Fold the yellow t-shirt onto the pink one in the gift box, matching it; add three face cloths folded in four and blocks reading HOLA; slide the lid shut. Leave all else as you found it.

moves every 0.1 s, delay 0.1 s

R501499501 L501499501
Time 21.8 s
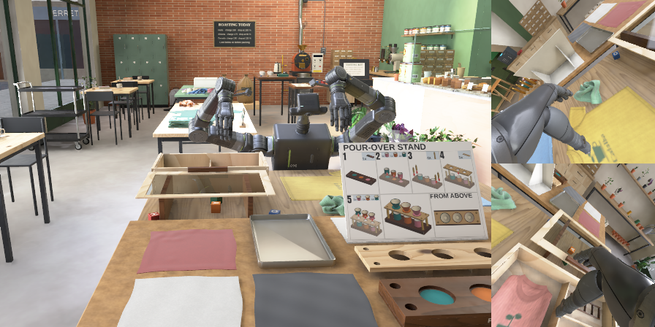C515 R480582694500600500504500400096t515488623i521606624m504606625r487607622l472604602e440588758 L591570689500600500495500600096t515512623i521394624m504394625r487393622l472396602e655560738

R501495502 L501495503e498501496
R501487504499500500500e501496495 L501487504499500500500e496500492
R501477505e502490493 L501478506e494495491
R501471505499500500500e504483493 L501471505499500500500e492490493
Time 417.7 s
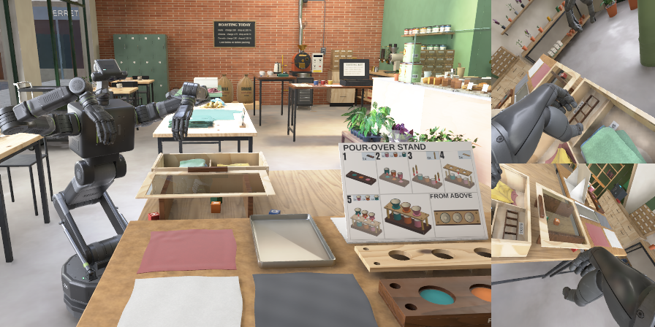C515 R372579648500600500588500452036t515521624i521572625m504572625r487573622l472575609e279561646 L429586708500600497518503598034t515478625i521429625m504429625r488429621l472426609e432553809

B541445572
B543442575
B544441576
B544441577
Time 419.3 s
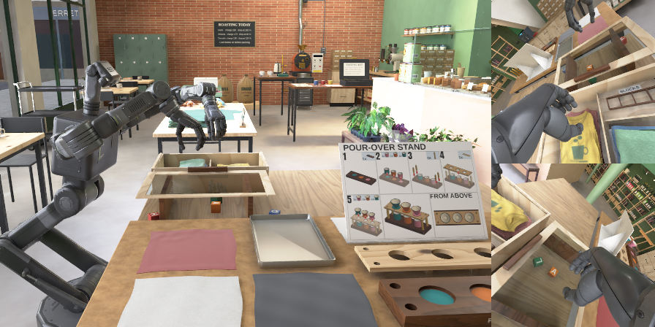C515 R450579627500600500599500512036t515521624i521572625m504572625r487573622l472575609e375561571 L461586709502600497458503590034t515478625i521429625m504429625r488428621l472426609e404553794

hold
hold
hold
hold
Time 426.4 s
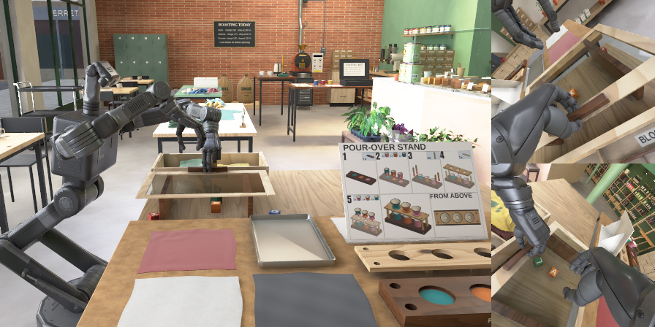C515 R450579627500600500599500512036t515521624i521572625m504572625r487573622l472575609e375561571 L460608661500600500492500600016t515471624i524440625m506440625r490460566l478461560e422563753

Lt505459479i496520491m499520489l501500497
Lm499520489r500500497
Lr500500497l501500497
Li500521491m501521489
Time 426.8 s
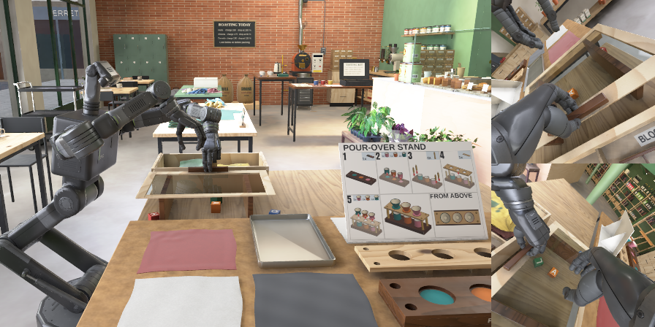C515 R450579627500600500599500512036t515521624i521572625m504572625r487573622l472575609e375561571 L460609662500600500492500600012t514467624i520440625m505440625r490460562l479461557e422563753

Lt506462480i500521491r500500497l500499498
Ll500500498
Lt503461479i493519491r500499497l500500498
hold
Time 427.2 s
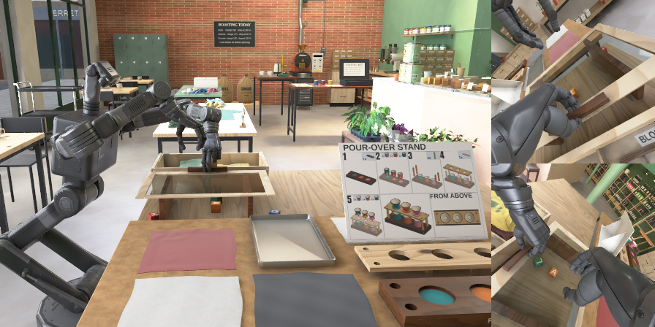C515 R450579627500600500599500512036t515521624i521572625m504572625r487573622l472575609e375561571 L460608662500600500492500600012t516467624i524441625m508441625r490460558l479460553e422563753

Lr500499498l500499498
hold
L499498501
L499496501r499499499l500499499
L499493501502500500500
L499491501
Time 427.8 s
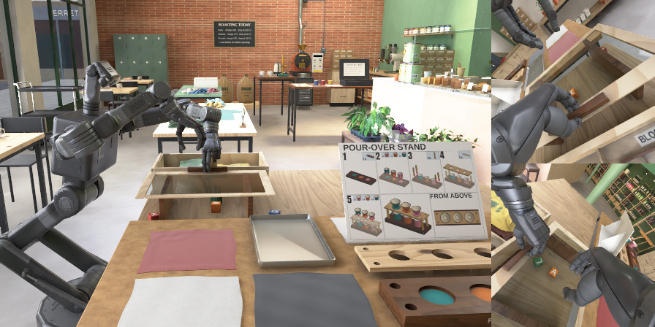C515 R450579627500600500599500512036t515521624i521572625m504572625r487573622l472575609e375561571 L460608662500600500492500600012t516467624i524441625m508441625r490459557l478459551e422563752

L499490500503500500500r500498499
L499491501503499500500
L499491501
L499494501502500500500
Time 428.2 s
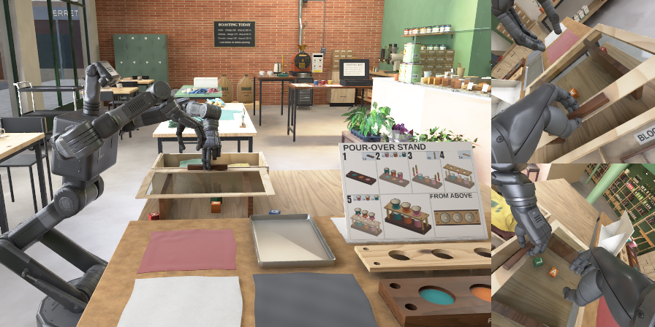C515 R450579627500600500599500512036t515521624i521572625m504572625r487573622l472575609e375561571 L460605662500600505491495599012t516467624i524441625m508441625r490457556l478459551e421561750

hold
L499497501
hold
hold
hold
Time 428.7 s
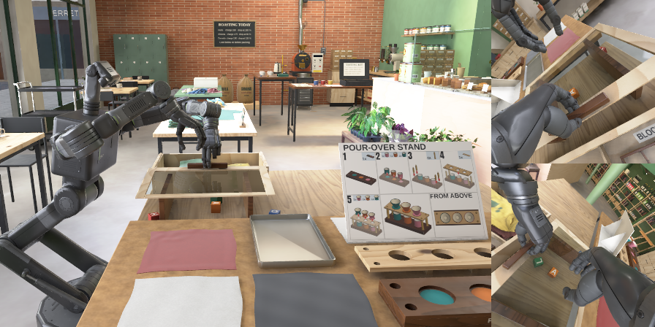C515 R450579627500600500599500512036t515521624i521572625m504572625r487573622l472575609e375561571 L460604662500600506492494599012t516467624i524441625m508441625r490457556l478459551e421560749

L499498506
L499498512
L499498519e499497515
L499498524
L500497528
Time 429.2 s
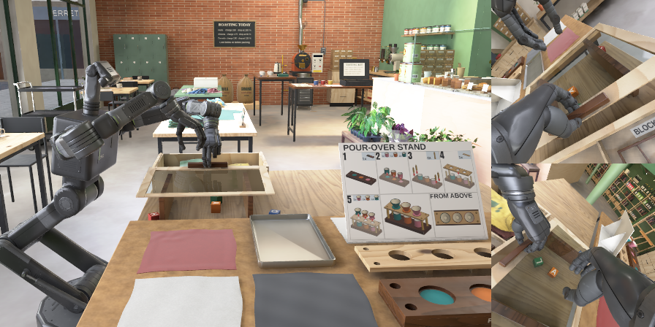C515 R450579627500600500599500512036t515521624i521572625m504572625r487573622l472575609e375561571 L461604667500600506492494599012t516467624i524441625m508441625r490457556l478459551e421559755

L500498530
L499498530
L499498530
L499497530e495501524
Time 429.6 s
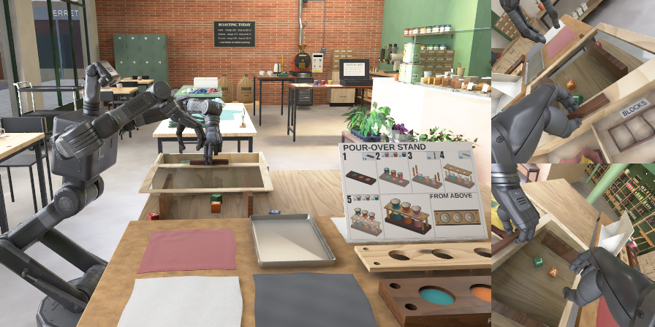C515 R450579627500600500599500512036t515521624i521572625m504572625r487573622l472575609e375561571 L461604679500600506492494599012t516467624i524441625m508441625r490457556l478459551e419560765

L499497531e495499522
L499498530e494499522
L499499530e494503522
L499499530e493502522
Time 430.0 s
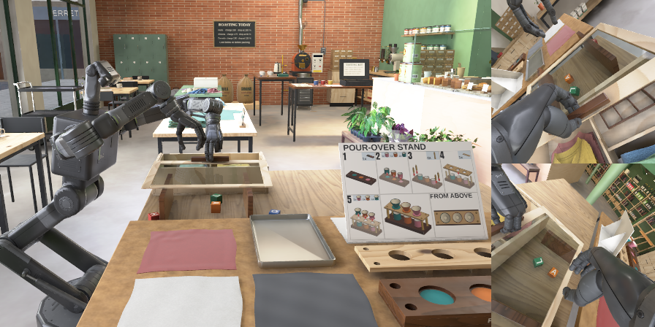C515 R450579627500600500599500512036t515521624i521572625m504572625r487573622l472575609e375561571 L460604690500600506492494600012t516467624i524441625m508441625r490457556l478459551e417560775

L498498531
L497499530499500501500
L497498530
L497498531
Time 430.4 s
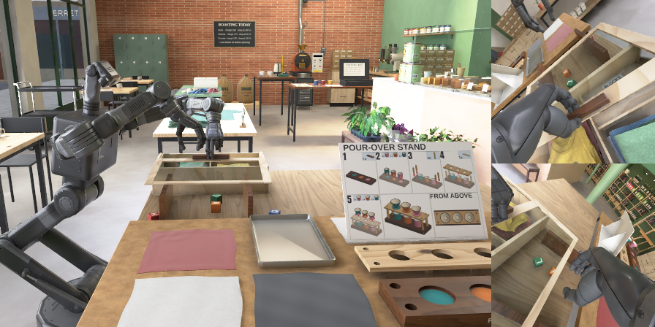C515 R450579627500600500599500512036t515521624i521572625m504572625r487573622l472575609e375561571 L460604702499600505492495600012t515467624i524441625m508441625r490457556l478459551e413562784

L497498530
L496499530499500500500e488502522
L496500530
L496499531
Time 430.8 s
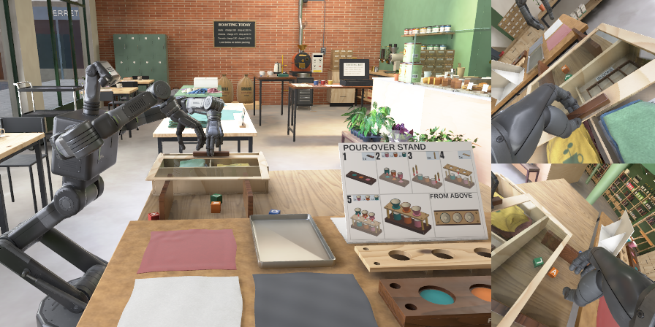C515 R450579627500600500599500512036t515521624i521572625m504572625r487573622l472575609e375561571 L459604712499600504492496600012t515467624i524441625m508440625r490457556l478459551e409563793

L497499530t505462480i496519492m497522488
L497499530499500500500
L497499530
L496499530
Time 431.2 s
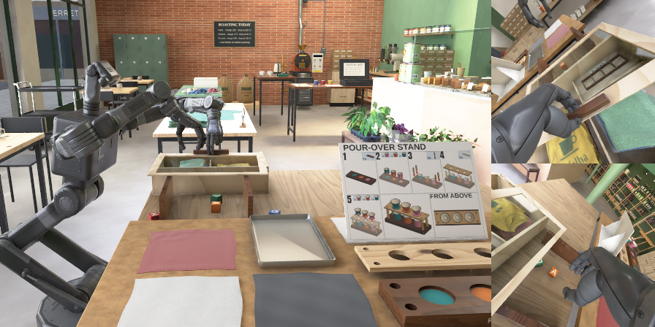C515 R450579627500600500599500512036t515521624i521572625m504572625r487573622l472575609e375561571 L458604723500600503492497600012t515467624i524441625m507440625r490457556l478459551e404566801

L496498529e486501516
L496498527
L497498524
L498499518
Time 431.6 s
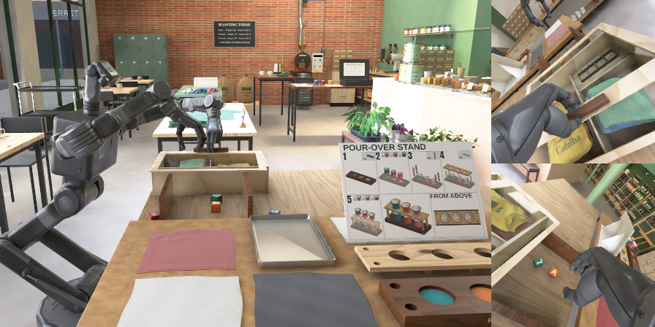C515 R450579627500600500599500512036t515521624i521572625m504572625r487573622l472575609e375561571 L456604735500600502492498600012t515467624i524441625m507441625r490457556l478459551e399567807

L498498512500499500500
L499498507
L499498502500500500500
L499498500
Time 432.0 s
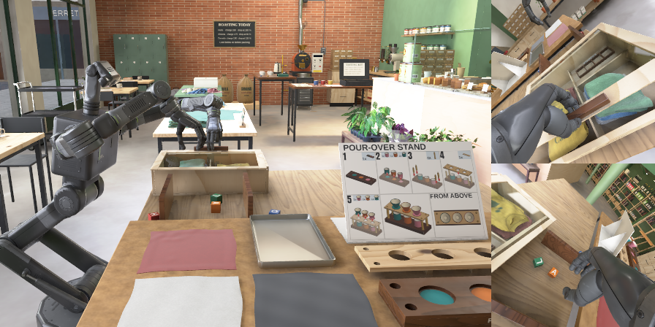C515 R450579627500600500599500512036t515521624i521572625m504572625r487573622l472575609e375561571 L456605739499600502491498600012t515467624i524441625m507441625r490457556l478459551e397567808

hold
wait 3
L499498498
hold
hold
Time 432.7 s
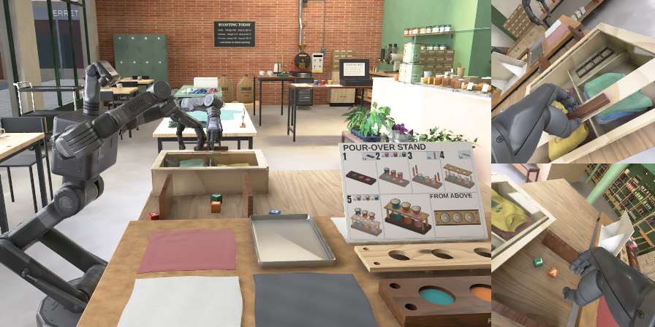C515 R450579627500600500599500512036t515521624i521572625m504572625r487573622l472575609e375561571 L456605738499600502491498600012t515467624i524441625m507441625r490457556l478459551e397567808

hold
L500498500
L502498501500499499500
L504498502
L504498503
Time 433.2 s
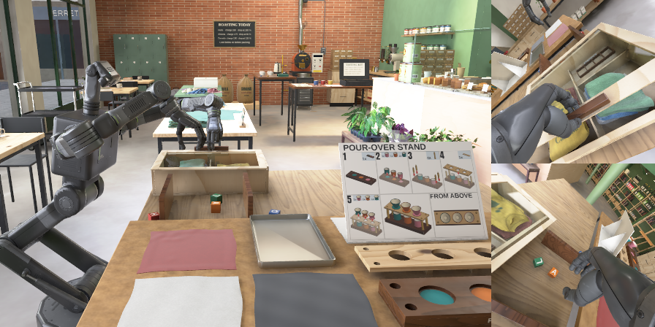C515 R450579627500600500599500512036t515521624i521572625m504572625r487573622l472575609e375561571 L458604739500600502491498600012t515467624i524441625m507440625r490457556l478459551e397567808

L503498505500499500500
L502498507
L500499509
L499499509t507462480m497523487
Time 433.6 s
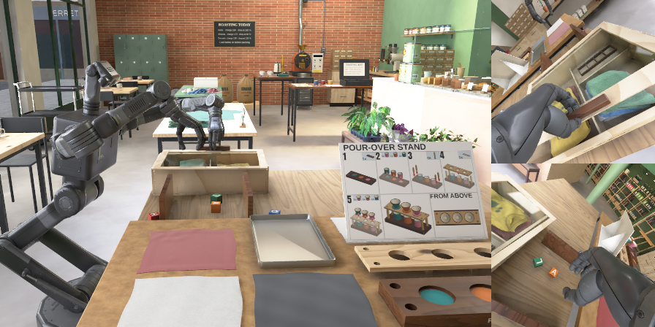C515 R450579627500600500599500512036t515521624i521572625m504572625r487573622l472575609e375561571 L459604741500600502490498599012t515467624i524441625m507440625r490457556l478459551e397568808

L498498509
L499498509
L498498509
L498498507
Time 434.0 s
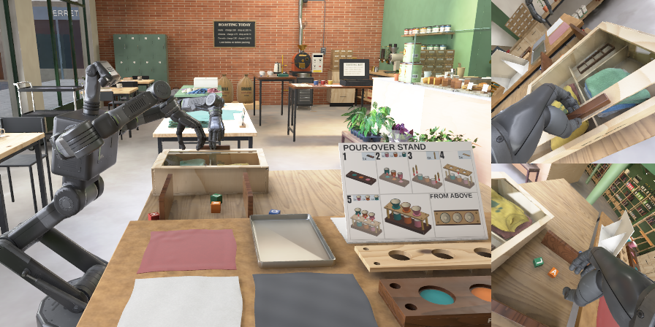C515 R450579627500600500599500512036t515521624i521572625m504572625r487573622l472575609e375561571 L458605744500600502490498599012t516467624i524441625m508441625r490457556l478459551e396569810

L498498505
L498498504
hold
L499498501
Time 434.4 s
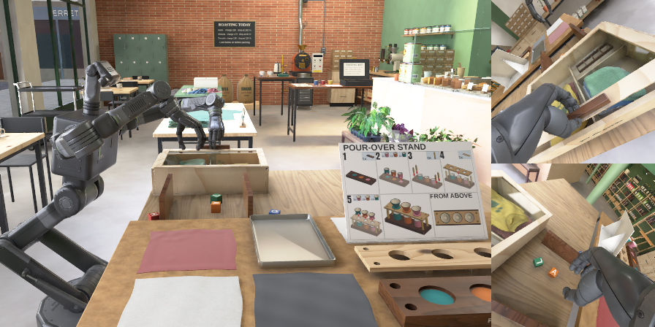C515 R450579627500600500599500512036t515521624i521572625m504572625r487573622l472575609e375561571 L458605746500600502490498599012t516467624i524441625m508441625r490457556l478459551e395569811

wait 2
L498498500
L497498500
L496498500
L495498500
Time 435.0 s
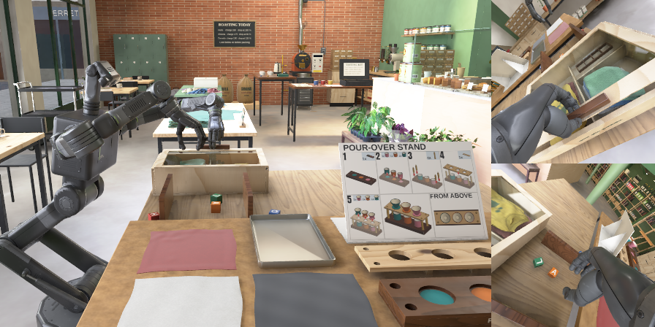C515 R450579627500600500599500512036t515521624i521572625m504572625r487573622l472575609e375561571 L457605746500600502490498599012t516467624i524441625m508441625r490457556l478459551e394569811

L494498500
L495498500
L496498500
L497498500
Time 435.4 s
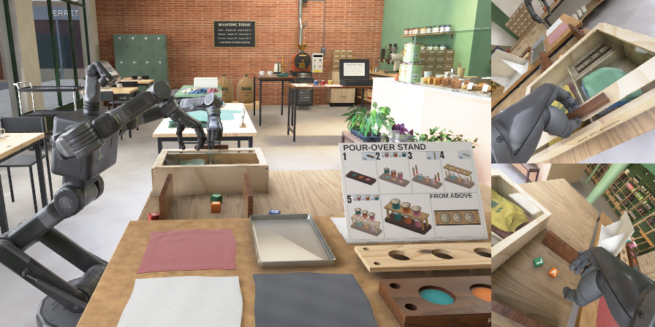C515 R450579627500600500599500512036t515521624i521572625m504572625r487573622l472575609e375561571 L456605746500600502490498599012t516467624i524441625m508441625r490457556l478459551e393569812

L498498500501500500500
hold
hold
L498498505e497498502
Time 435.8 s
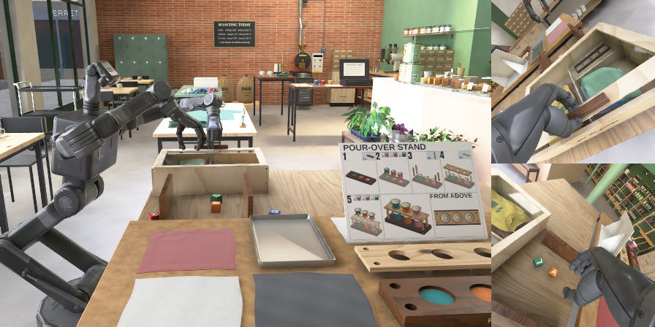C515 R450579627500600500599500512036t515521624i521572625m504572625r487573622l472575609e375561571 L456605746500600502490498599012t516467624i524441625m508441625r490457556l478459551e393569812

L498498511e496498503
L497498518e493501506
L497498523e492503507
L497498526e490502508
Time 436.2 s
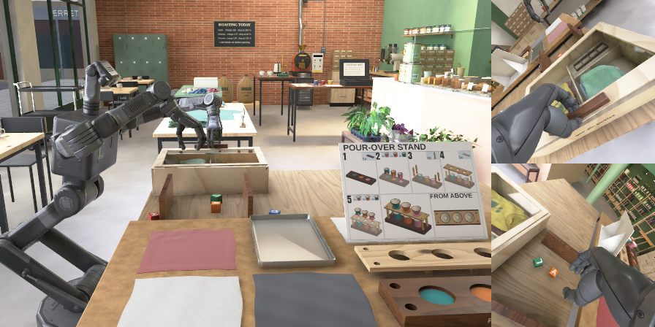C515 R450579627500600500599500512036t515521624i521572625m504572625r487573622l472575609e375561571 L455605754500600502490498599012t517467624i524441625m508441625r490457556l478459551e391569814

L497498528e490502508
L496498529e489501508
L496498529
L497497529
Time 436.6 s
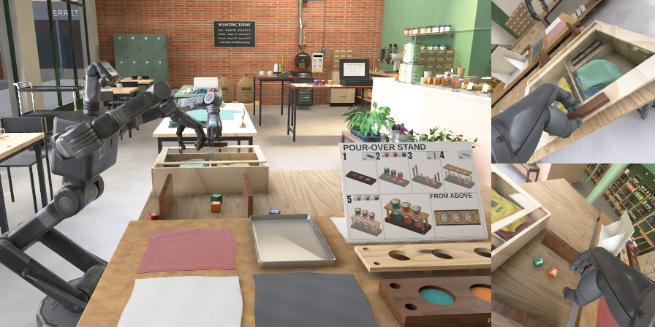C515 R450579627500600500599500512036t515521624i521572625m504572625r487573622l472575609e375561571 L454604764500600502490498599012t517467624i524441625m508441625r490457556l478459551e386570818

L497499529
L497498528
L497498528
L496498528
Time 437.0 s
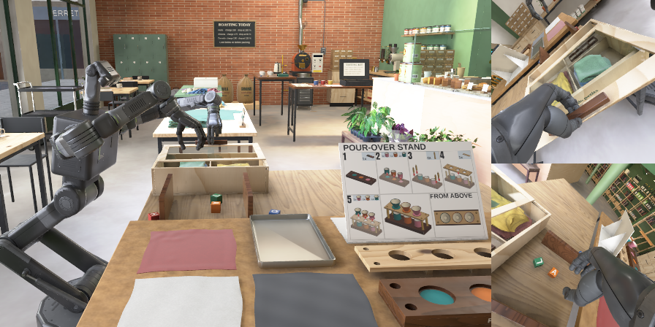C515 R450579627500600500599500512036t515521624i521572625m504572625r487573622l472575609e375561571 L453605776500600502490498599012t517467624i524441625m508441625r490457556l478459551e382571820

L496498529
L497498529
L497498528
L497499528
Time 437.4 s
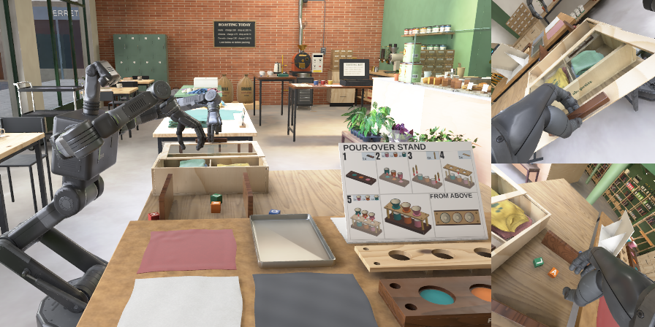C515 R450579627500600500599500512036t515521624i521572625m504572625r487573622l472575609e375561571 L452605788500600502490498599012t517467624i524441625m508441625r490457556l478459551e379573822

L497498528
L496498529e497498502
L496497528500500501500e496496501
L497498526t504462480m497523486
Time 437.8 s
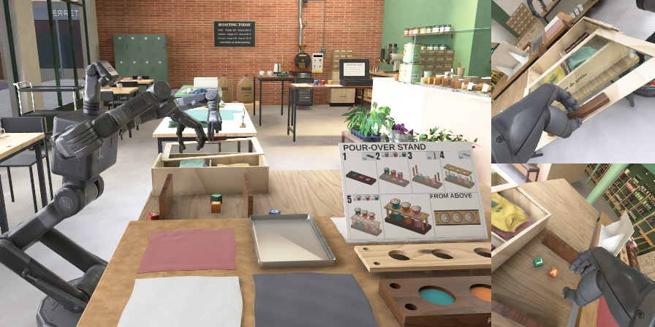C515 R450579627500600500599500512036t515521624i521572625m504572625r487573622l472575609e375561571 L451605798500600502490498599012t517467624i524441625m508441625r490457556l478459551e378572823

L498498521
L498498516
L498498511500499500500
L498497506
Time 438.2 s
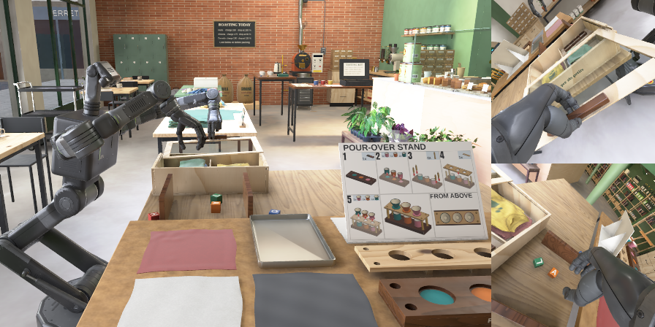C515 R450579627500600500599500512036t515521624i521572625m504572625r487573622l472575609e375561571 L450605806499600502490498599012t516467624i524441625m506441625r490457556l478459551e378572822

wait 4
Lm499522487
hold
L499497498
hold
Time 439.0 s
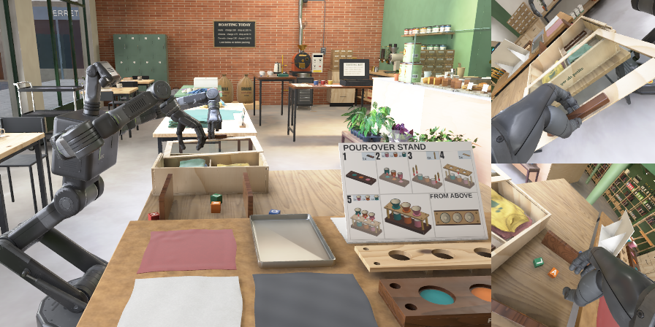C515 R450579627500600500599500512036t515521624i521572625m504572625r487573622l472575609e375561571 L450605806499600502489498599012t516467624i524441625m507441625r490457556l478459551e378572823

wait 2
L499500499499500499500
L499502500
L498504502498500499500t504462481
L498504503
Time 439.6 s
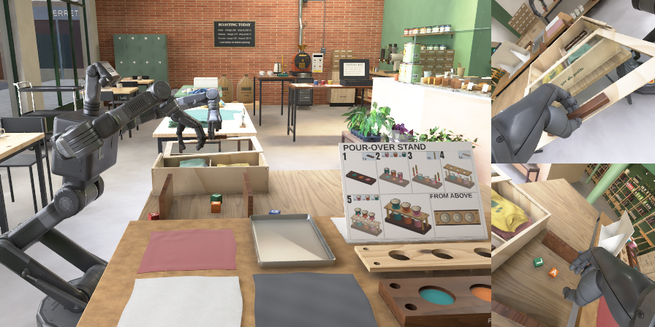C515 R450579627500600500599500512036t515521624i521572625m504572625r487573622l472575609e375561571 L450606806500600501489499599012t516467624i524441625m507441625r490457556l478459551e377573823

L498505504498500499500
L498505505
L498505506499500499500
L498504506499500499500
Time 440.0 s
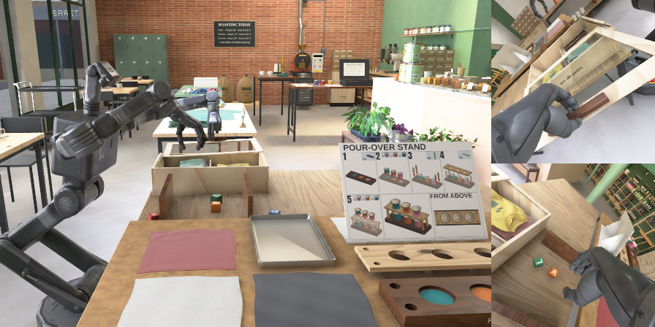C515 R450579627500600500599500512036t515521624i521572625m504572625r487573622l472575609e375561571 L450608808501600499489501599012t516467624i524441625m507441625r490457556l478459551e376574823

L498504507498500499500
L498503508
L498502509499501500500
L499500508
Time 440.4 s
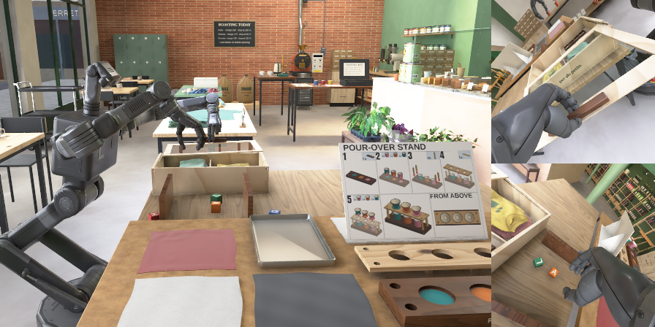C515 R450579627500600500599500512036t515521624i521572625m504572625r487573622l472575609e375561571 L450611811502600496490504599012t516467624i524441625m507441625r490457556l478459551e376575824

L499499508500502500500
L498498508
L498498507501501501500
L498498507501501501500
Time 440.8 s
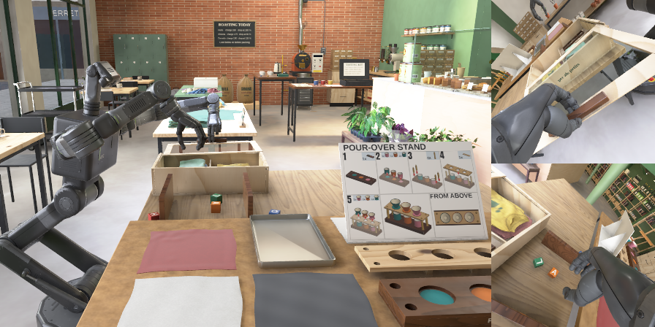C515 R450579627500600500599500512036t515521624i521572625m504572625r487573622l472575609e375561571 L450611814502600496492504600012t516467624i524441625m507441625r490457556l478459551e378575823

L498498505
L498498503501501500500
L499498501
hold
